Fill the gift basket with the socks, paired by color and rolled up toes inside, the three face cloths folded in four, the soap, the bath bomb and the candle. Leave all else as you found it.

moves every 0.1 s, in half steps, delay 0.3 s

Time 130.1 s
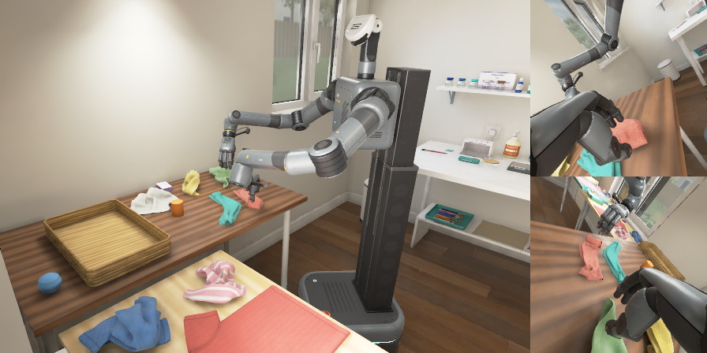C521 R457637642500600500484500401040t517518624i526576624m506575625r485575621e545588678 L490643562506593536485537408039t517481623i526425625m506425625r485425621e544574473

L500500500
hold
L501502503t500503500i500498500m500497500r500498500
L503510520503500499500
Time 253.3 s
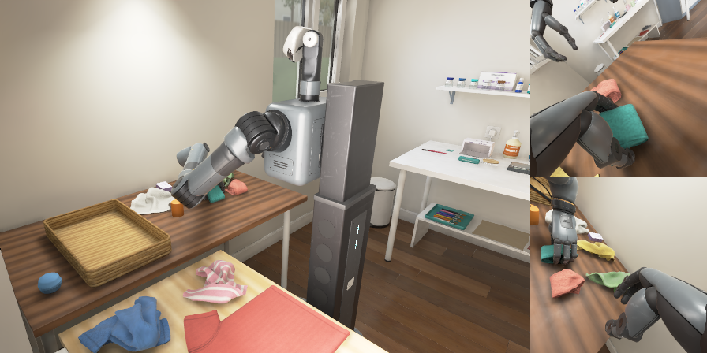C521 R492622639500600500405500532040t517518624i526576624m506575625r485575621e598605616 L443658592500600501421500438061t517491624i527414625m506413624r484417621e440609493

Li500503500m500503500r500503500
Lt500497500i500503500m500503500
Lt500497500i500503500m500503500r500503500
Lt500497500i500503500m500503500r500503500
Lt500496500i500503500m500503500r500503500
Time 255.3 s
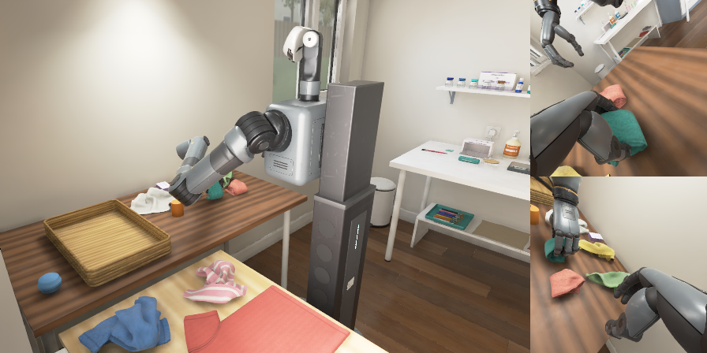C521 R492622639500600500405500532040t517518624i526576624m506575625r485575621e598605616 L443649592500600500421499438041t517481624i526423625m506424625r485429621e438607494

Lt500499500m500501500
hold
Lr500501500
L500494500500498500500i500501500
L498466493501492498500r500499500
L495436485501488498500t500500499r500496500
L494422483500486500500t500501500r500495500
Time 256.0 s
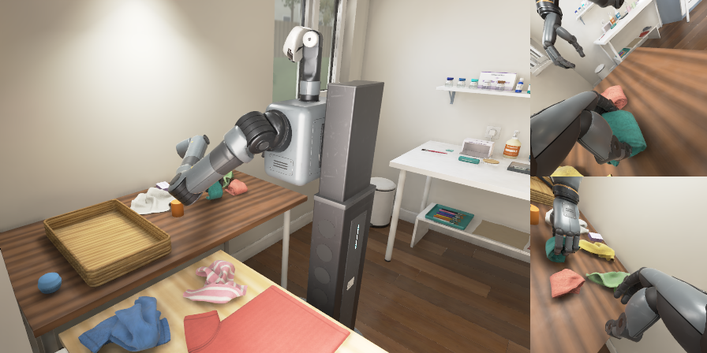C521 R492622639500600500405500532040t517518624i526576624m506575625r485575621e598605616 L443649592500600499422499438039t517480624i526424625m506425625r485430621e438607494

L493422480500484500500
L489442463500478500500t500501500r500498500
L483466446500474500500
L477474437501472498500
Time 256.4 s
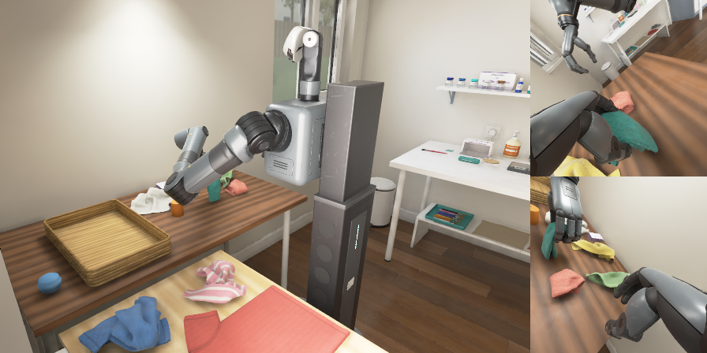C521 R492622639500600500405500532040t517518624i526576624m506575625r485575621e598605616 L442635590500600500428500431039t517481624i526425625m506425625r485426621e436605490

R499498497 L476474435501470498500
L478476435498470499500
L479476438498472499500
L479474438500472500500
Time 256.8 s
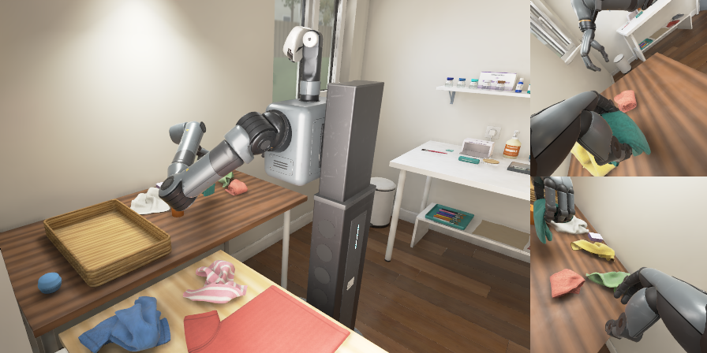C521 R492622639500600500405500532040t517518624i526576624m506575625r485575621e598605616 L438627578500600501443501418040t517482624i526425625m506425625r485425621e435604478

L478476435500472500500
L474484430498470499500
L470492424498468499500e539494429
L467498420498468499500e548496428
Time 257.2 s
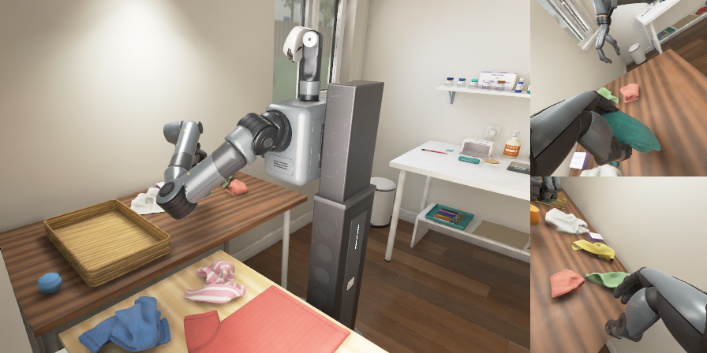C521 R492622639500600500405500532040t517518624i526576624m506575625r485575621e598605616 L433622564500600501462501407040t517482624i526425625m506425625r485425621e439602462

L465498420500468500500e552496433
L467496420499468502500e555494438
L467496420497468501500e557498447
L467498420498466499500
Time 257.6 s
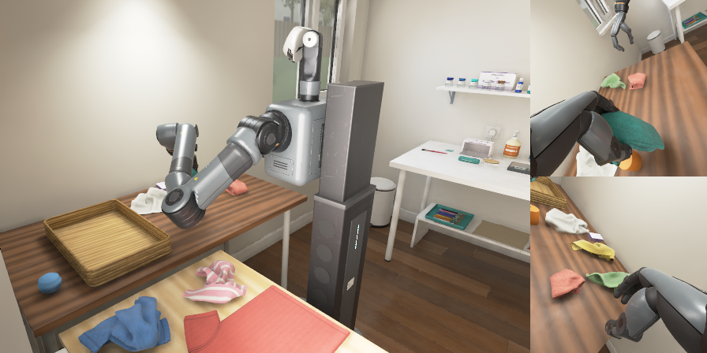C521 R492622639500600500405500532040t517518624i526576624m506575625r485575621e598605616 L427620548501600501485501401040t517482624i526425625m506425625r485425621e447600446

L467498420498466499500
L467498420498468499500
L467496420498468499500
L466496422500468500500
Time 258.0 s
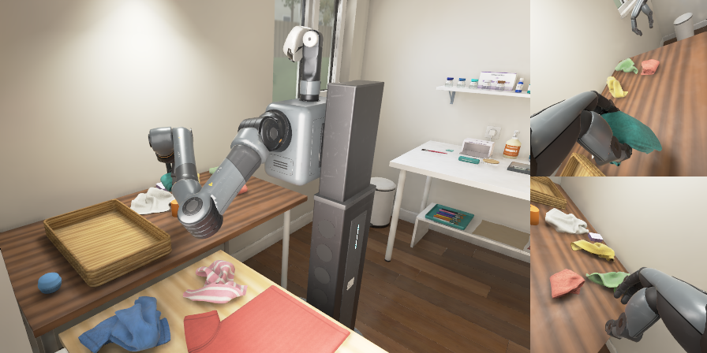C521 R492622639500600500405500532040t517518624i526576624m506575625r485575621e598605616 L419619530500600501511501401040t517482624i526425625m506425625r485425621e460600434

L466498422500468500500
L465504430498472499500
L465510441498478499500
L465512447497480501500
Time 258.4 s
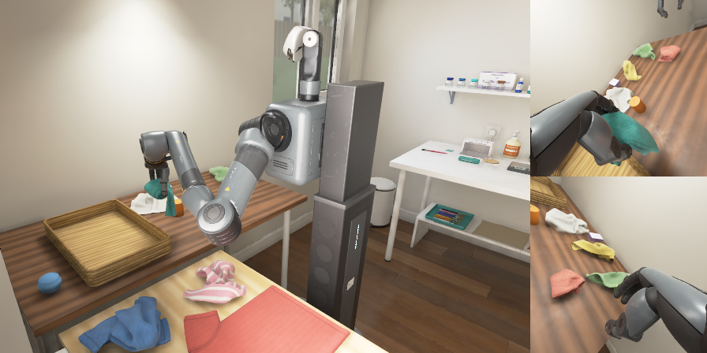C521 R492622639500600500405500532040t517518624i526576624m506575625r485575621e598605616 L412618513500600501534501406040t517482624i526425625m506425625r485425621e473601428

L465512447499480502500
L466510446500480500500
L466510446500480500500
L464512445500480500500
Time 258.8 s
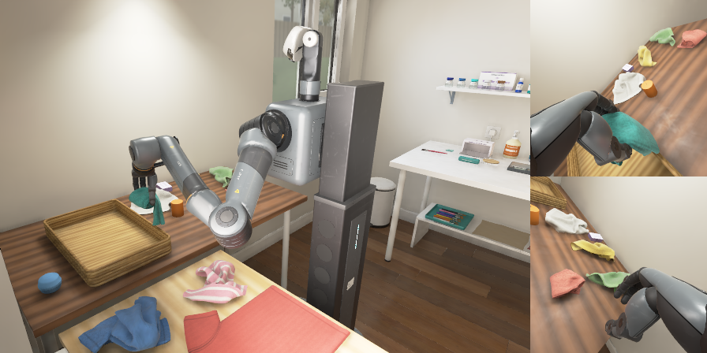C521 R492622639500600500405500532040t517518624i526576624m506575625r485575621e598605616 L404621498500600500552500414040t517482624i526425625m506425625r485425621e481602426

L467516448500482500500
L469528458498484499500
L475542466497486501500
L477550472499488502500
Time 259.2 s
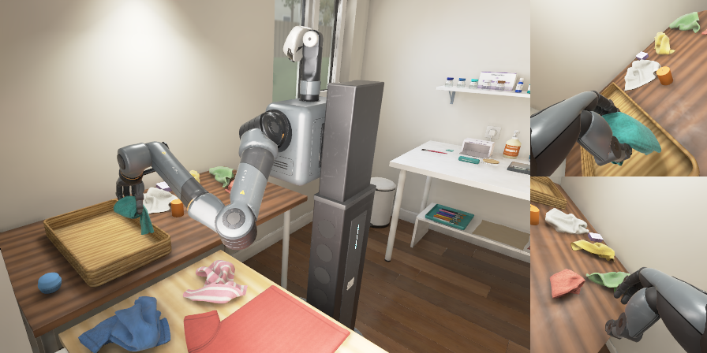C521 R492622639500600500405500532040t517518624i526576624m506575625r485575621e598605616 L396623487501600501564500423040t517482624i526425625m506425625r485425621e483603426

L481548473500490500500
L488530482500494500500
L496510494
hold
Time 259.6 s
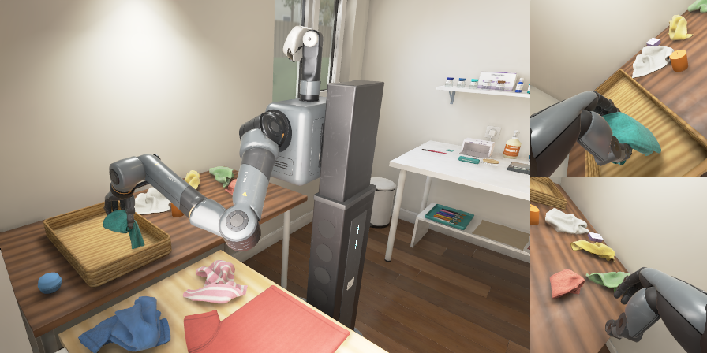C521 R492622639500600500405500532040t517518624i526576624m506575625r485575621e598605616 L391632481501600500570500428040t517482624i526425625m506425625r485425621e485604426

hold
hold
L500500500
hold
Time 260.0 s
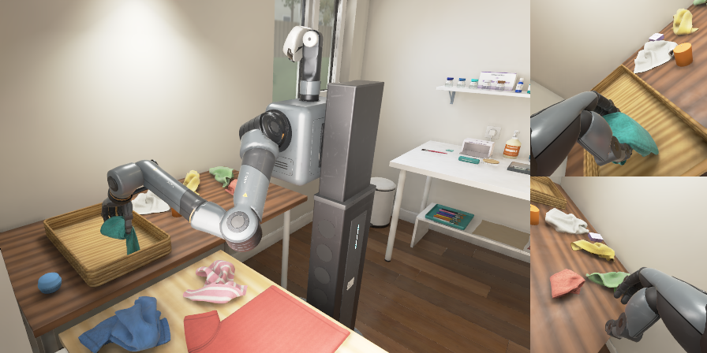C521 R492622639500600500405500532040t517518624i526576624m506575625r485575621e598605616 L390634479501600500571500430040t517482624i526425625m506425625r485425621e486605427

hold
hold
hold
hold
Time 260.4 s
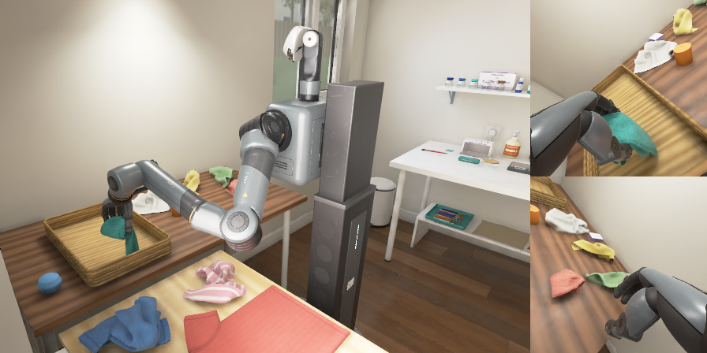C521 R492622639500600500405500532040t517518624i526576624m506575625r485575621e598605616 L390635479501600500571500430040t517482624i526425625m506425625r485425621e486605427

hold
hold
hold
hold
